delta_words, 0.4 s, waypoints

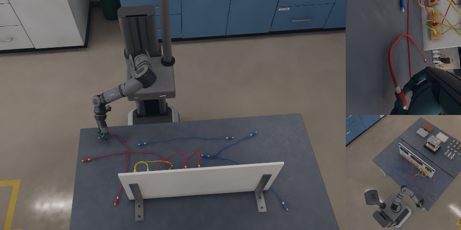R -456 1553 854, -44 85 -28, 55 1 -83, 3, tips 16 28 90, 16 49 91, 5 37 53. Base. Camera 1574, -3 84 54, 100 3 0

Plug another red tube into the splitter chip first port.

R left 23 down 18 near 7 ccw 5 close 3t501515492i503486491m500500500 B500500500
